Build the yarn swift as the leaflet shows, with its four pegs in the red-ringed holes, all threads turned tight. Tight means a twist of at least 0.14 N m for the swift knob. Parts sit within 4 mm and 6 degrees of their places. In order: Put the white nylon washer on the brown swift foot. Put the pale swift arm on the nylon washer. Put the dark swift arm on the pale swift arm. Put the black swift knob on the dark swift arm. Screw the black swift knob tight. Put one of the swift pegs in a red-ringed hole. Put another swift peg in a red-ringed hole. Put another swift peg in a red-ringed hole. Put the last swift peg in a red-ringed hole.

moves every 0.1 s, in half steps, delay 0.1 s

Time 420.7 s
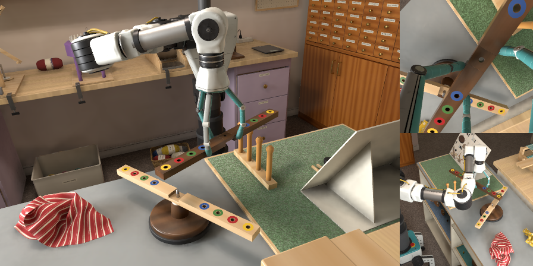C527 R499598431500600501571501430080t500491700i556534699m444533700e419543474

R379524395499482502500e465514518
R386532403499486502500
R398542413499490502500
R423550436
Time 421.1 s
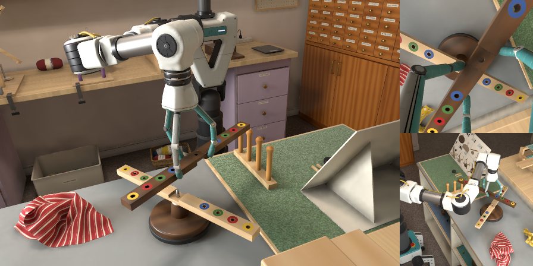C527 R480603413500600501577501437080t500491700i556534699m444533700e415546476

R449556458
R474544478
R488530493
R496514499
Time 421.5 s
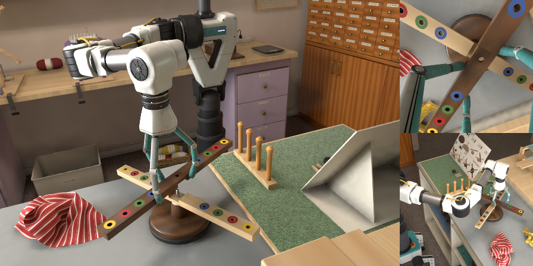C527 R472612406499600501579501438080t500491700i556534699m444533700e414549476

hold
hold
hold
hold
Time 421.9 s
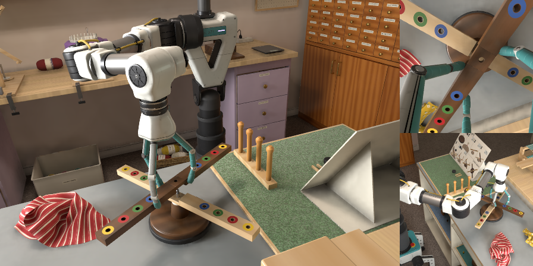C527 R471613406499600501579501438080t500491700i556534699m444533700e414549477

hold
hold
R502494504
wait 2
R502496504
R502500504
R503504503
R503508503500498500500
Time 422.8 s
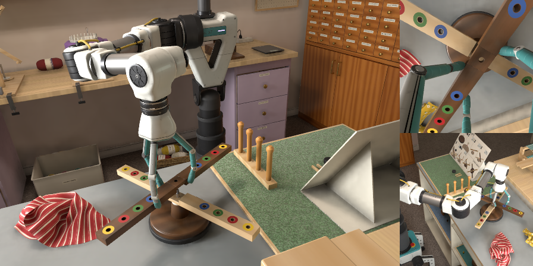C527 R472613406499600501579501438080t500491700i556534699m444533700e414549477

R503508503
R503508503
R503508503
R503508503
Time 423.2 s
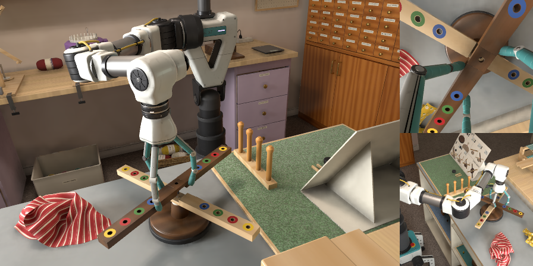C527 R472615406499600501579501439080t500491700i556534699m444533700e414550477

R502508504
R502508504
R502508504
R500510503
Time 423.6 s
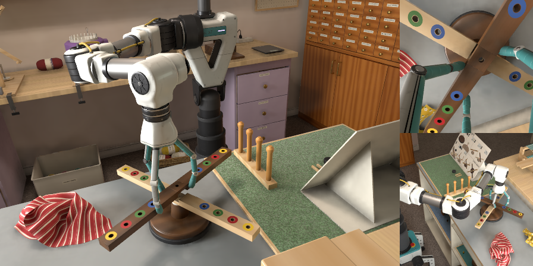C527 R472617406499600501579501439080t500491700i556534699m444533700e414551477

R500510503
R500512503
R500510503
R502508504
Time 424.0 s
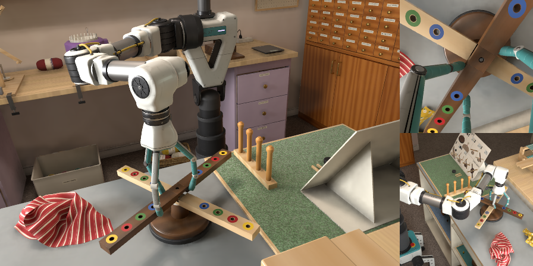C527 R472620406499600501579501439080t500491700i556534699m444533700e414552477

R502504504
R502500504
R500500503
R500502503
R500504503
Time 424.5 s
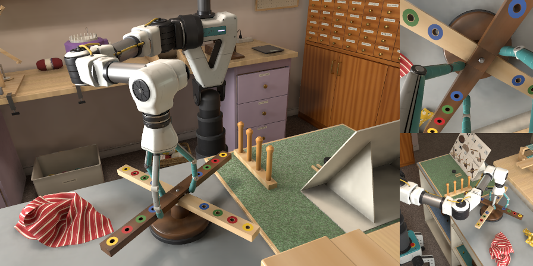C527 R472621406499600501579501439080t500491700i556534699m444533700e414553477

R500496503
hold
hold
hold
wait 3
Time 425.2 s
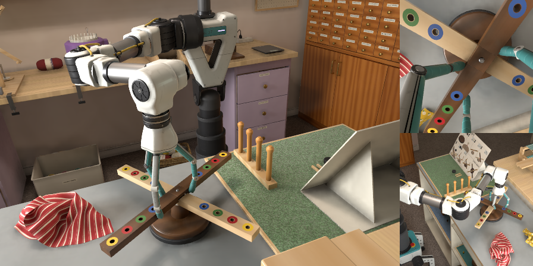C527 R472621406499600501579501439080t500491700i556534699m444533700e414553477

R502498501
R502500501
R502502501
R502504501
R503506503
R503508503
hold
R501500506
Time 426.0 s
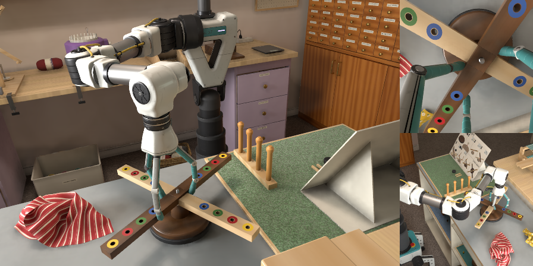C527 R472622406499600501579501439080t500491700i556533699m444533700e414553477

R501502506
R499504504
R500506503
R500504503
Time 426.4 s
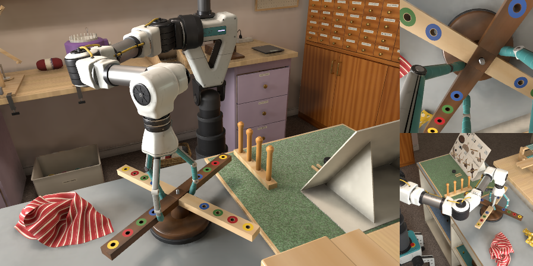C527 R472623406499600501579501439080t500491700i556534699m444533700e414554477

R500506503
R502506501
R502508501
hold
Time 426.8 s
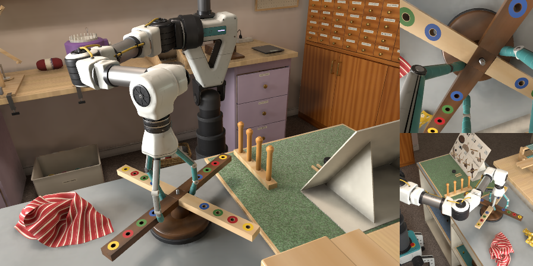C527 R472623406500600501579501439079t500491700i556533699m444533700e414554477

hold
R502504504
R502504504500500500500
hold
hold
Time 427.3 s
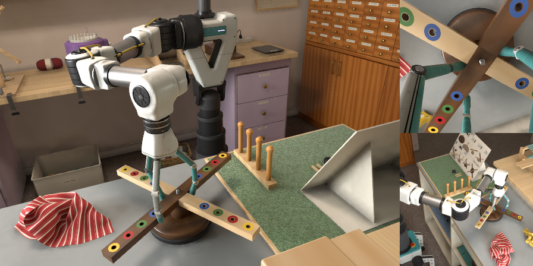C527 R472624406500600501579500439079t500491700i555533699m444533700e414554477

Rt500503499i502500501m499500500
Rt500484504i507503502m493503501
Rt500457506i517508502m484508501
Rt500431503i522511500m477512500
Rt500432495i520511499m480512499
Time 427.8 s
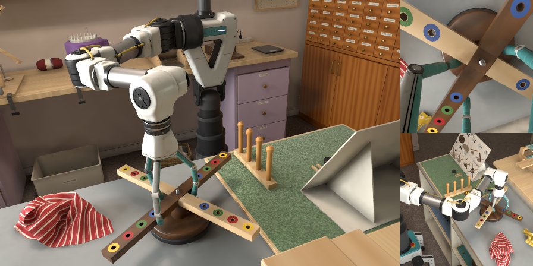C527 R472625406500600501579501439117t500461706i568539701m433539701e414554477

Rt500456493
Rt500481495i505503499
hold
hold
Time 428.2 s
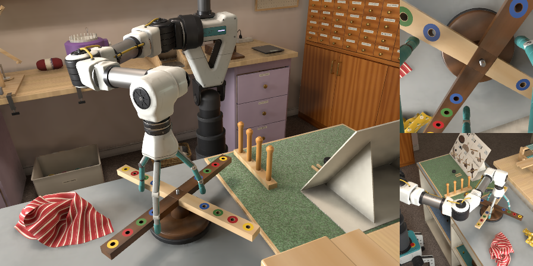C527 R472625406500600501579501439175t500404700i583548700m417549700e414554477

hold
hold
R500470503t500505500i495497500m505497500
R506442505497500500500t500511500i490494500m510494500
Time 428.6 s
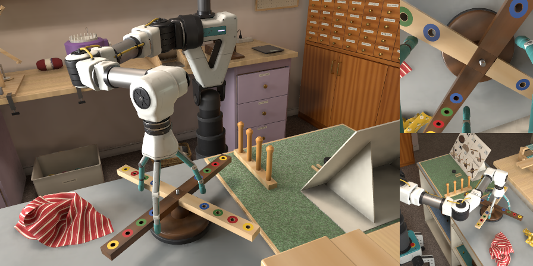C527 R472624406500600501579501439175t500405700i582548700m418548700e414554477

R536422522484496497500t500511500i490494500m510494500
R568422540467494496500t500511500i490494500m509494500
R589436555451488493500t500511500i490494500m509494500
R597454562441484490500t500511500i490494500m509495500
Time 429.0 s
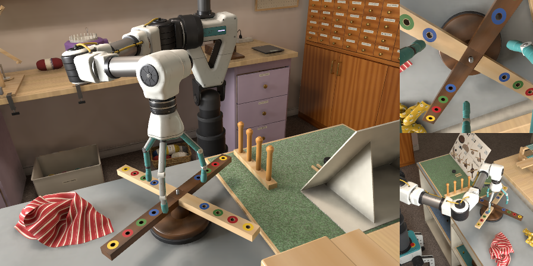C527 R480613409501599487581491442145t500421700i568539700m431539700e410552479

R603468567436476489500t500511500i490494500m509495500e453512531
R612472572439470489500t500511500i490494500m510495500
R628472577454460493500t500511500i490494500m509495500
R644472580471450497500t500511500i490494500m509495500
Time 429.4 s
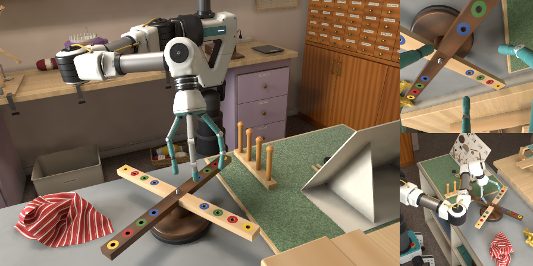C527 R497607417510589456587471461117t500435700i555532700m443533700e405554482

R655472579485446503500t500511500i490494500m510494500e567498459
R658472579492444509500t500511500i490494500m510494500e581490453
R658472579494444511500t500511500i490494500m510494500e596486450
R658474579494444511500t500511500i489494500m510494500e601486453
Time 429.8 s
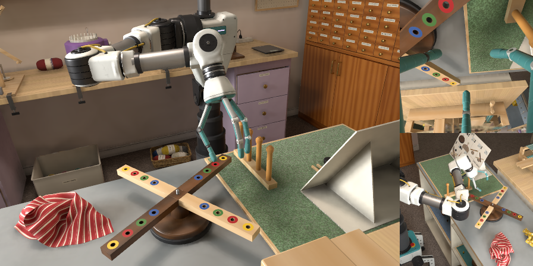C527 R519604428520587454595471487092t500448700i545525700m454527700e414554477

R658478579494444511500t500512500i491495500m510494500e605486457
R658482579492442509500t500505500i495498500m504497500e611486462
R660488580492442509500t500504500i497499500m505497500e618490467
R658492579491444508500t500504499i495497499m505497499e618492473
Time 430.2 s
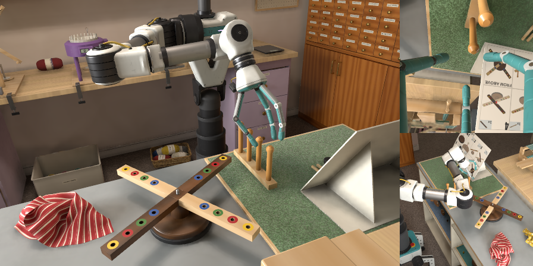C527 R545601440528586459596477518069t500459700i535520700m463521700e432551469

R658500579491444508500t500510498i488493498m512494498e623496480
R658510579492444509500t500502500i498499500m502499500e628498486
R655524573497446516500t500497501i504502501m498502501e640494494
R647536567508450525500
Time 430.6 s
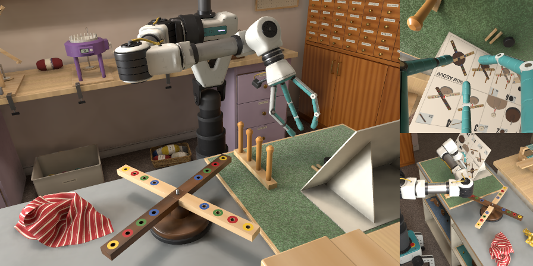C527 R573602454535587466585485550058t500464699i530517699m469518699e458549465

R632546554519458537500
R612554543530466545500m499500500
R589566534536474551500
R571576527537480549500
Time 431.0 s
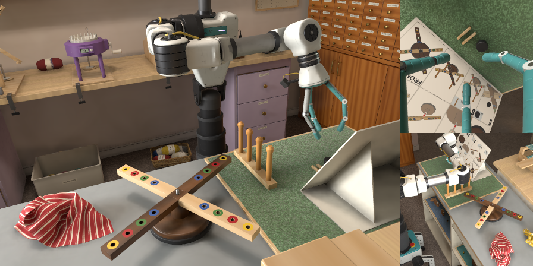C527 R591611462520597484575495565064t500461700i533519700m467519700e486547469

R550586521531488541500
R533588517523492529500
R515574510512496517500
R506554505
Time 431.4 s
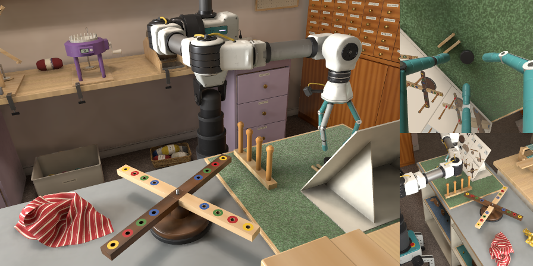C527 R597625466501600500572499569064t500461700i533519700m467519700e504552476

R500532503
hold
hold
hold
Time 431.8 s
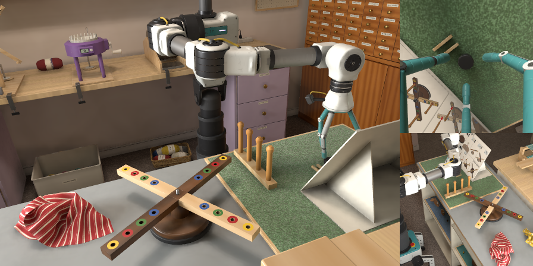C527 R597629466500600500572500570064t500461700i533519700m467519700e505554477

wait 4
R500500503
hold
hold
R502516501t500506500i495498500m505497500
R502532501e505514504
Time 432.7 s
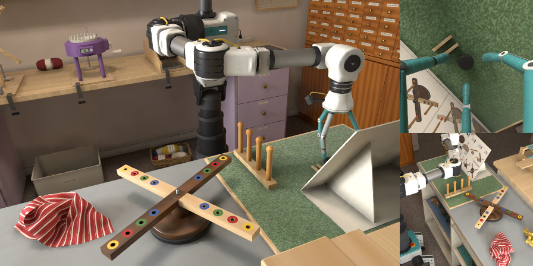C527 R597630466500600500572500570064t500461700i533519700m467519700e505554477

R502544501i495497500e505520504
R503542503t500504499i495497499m505497499e505520504
R500534503t500501500i499499500m501499500e505518504
R500524503
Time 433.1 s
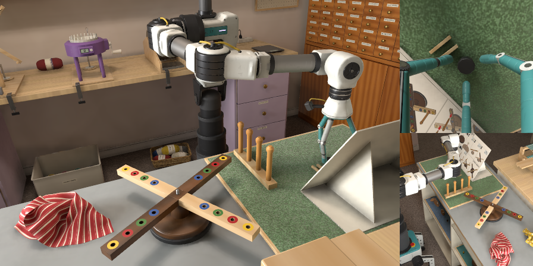C527 R597636466500600500572500570050t500469699i527516699m473516699e506557477

Rt500499500
R500506503
hold
hold
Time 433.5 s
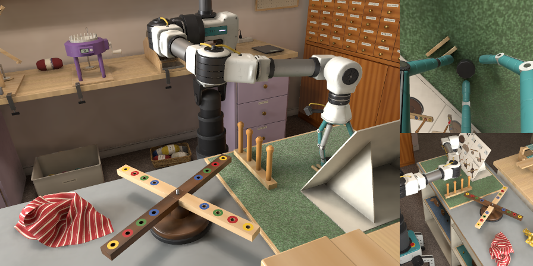C527 R597639466500600500572500570051t500468699i528516700m472516700e506558477

hold
Rt500503500i497498500m503499500
Rt500508500i493496500m508496500
Rt500512500i489494500m511494500
Rt500512500i489494500m511494500
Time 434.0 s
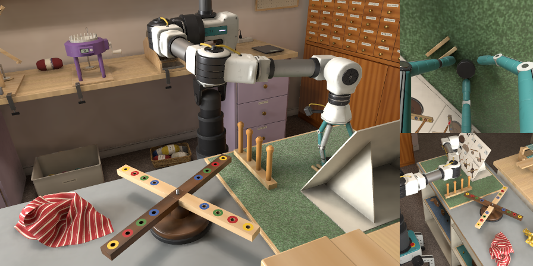C527 R597639466500600500572500570036t500476699i521512700m479512700e506558477

Rt500503500i496497499m505497499
Rt500509497i488493495m512493495
Rt500516494i479487491m522487491
Rt500521492i474486489m525485489
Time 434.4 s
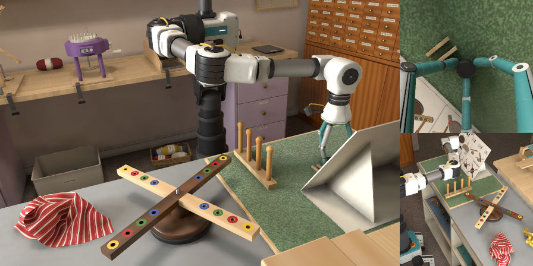C527 R597639466500600500572500570027t500480699i518510699m483510699e506558477

Rt500519493
R502496501
R502492501i476484490m525483489
R500482503
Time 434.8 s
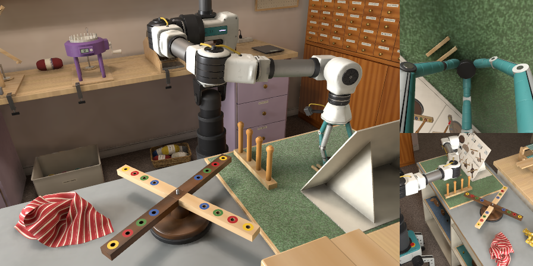C527 R597639465500600500572500570026t500481698i516511699m484511699e506558477

R500466503498500499500
R493438502494498492500
R483414499487496484500
R464396491477490471500
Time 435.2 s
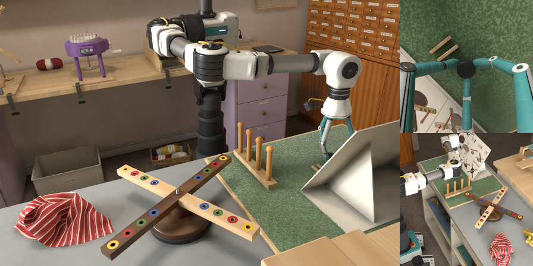C527 R596631465503600497571500570026t500480698i517510699m484511699e502555475

R443392487467484462500e360456447
R420394478459474461500m523483489e329460450
R401402473456466466500e324464461
R384412461460456483500e329462475
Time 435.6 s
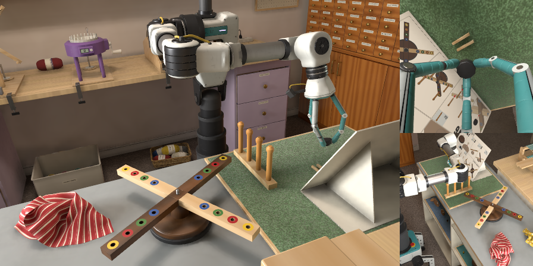C527 R589616461522596481564500577026t500480698i517510699m484510699e485549468

R372422451467452502500e346456489
R364434442472448515500e359452501
R359444438474448525500
R353456436476448529500
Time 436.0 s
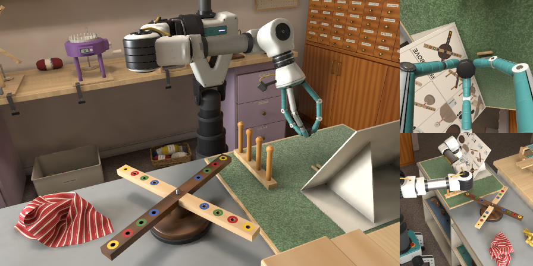C527 R569604452530591470542515589026t500480698i517510699m484510699e459543465

R350464433477448531500
R350472433479448532500
R349476432480448533500
R350482433481448536500e386486538
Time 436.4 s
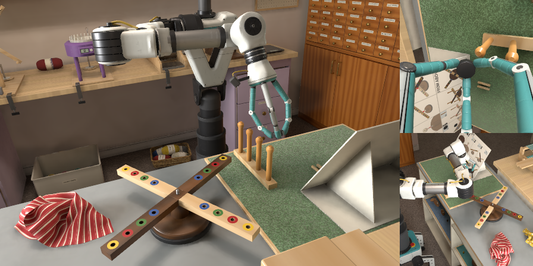C527 R542598439523591466507533594026t500480698i517510699m484510699e434537469

R349486432481448536500e393488541
R349490432482448537500e394492547
R349494432485448537500e400496549
R348498429494448536500
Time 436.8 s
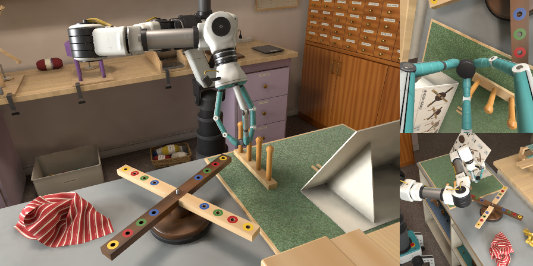C527 R517597427516591463474540588026t500480698i517510699m484510699e417535476

R351506429503450537500
R361512429522454536500
R374520432539460532500
R390534438549470525500
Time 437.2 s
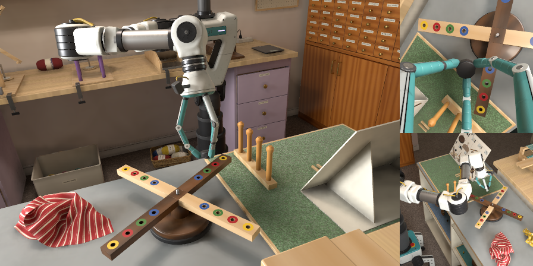C527 R493599416506596473446526580026t500480698i517510699m484510699e409535480

R407548446550478518500i477484490m522483490
R432560462541486510500e538514477
R454562477526492506500e528516482
R475550490513496503500
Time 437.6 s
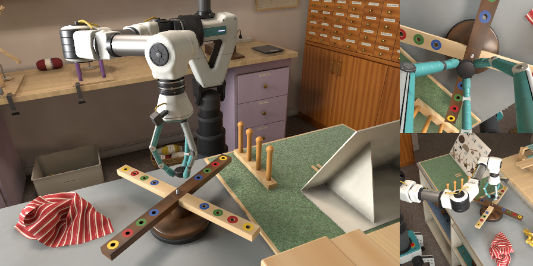C527 R481607410501600496437503578026t500480698i517510699m484510699e414536478

R490534497
hold
hold
hold
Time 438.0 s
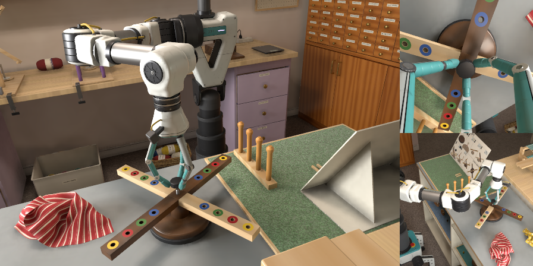C527 R479613409500600500436500577026t500480698i517510699m484510699e415538476

hold
R500498503
R500500503
R501504506
R501506506
R501508506
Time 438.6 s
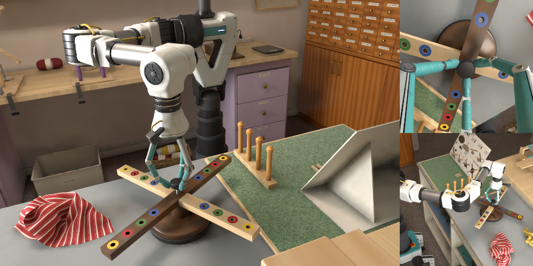C527 R479614409500600500436500577026t500480698i517510699m484510699e415539477

R500510503
R500512503i478483490m522482489
R500512503
R502512504
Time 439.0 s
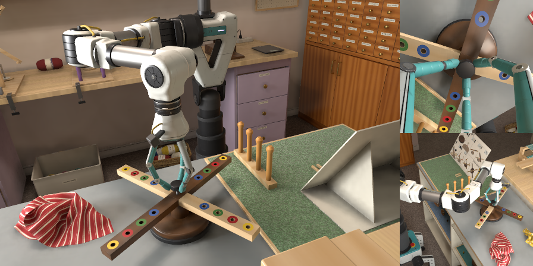C527 R478616409500600500436500577026t500480698i517510699m484509699e415540477

R500496503
R502490501
hold
hold
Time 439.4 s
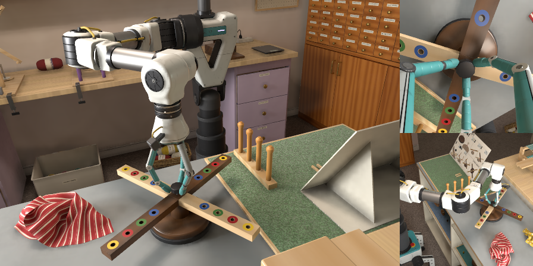C527 R478617410500600500436500577026t500479698i517509699m484509699e415540477

hold
hold
hold
R502500504t500519494i477485490m521483490
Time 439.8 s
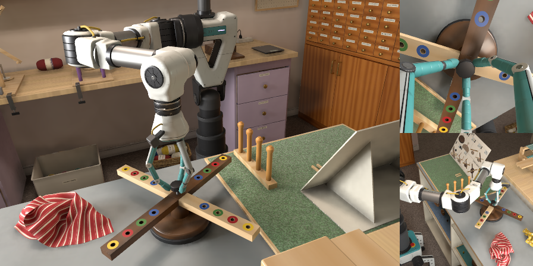C527 R478616409500600500436500577026t500479698i517509699m484509698e415540477

R502500507
R501500506
hold
hold
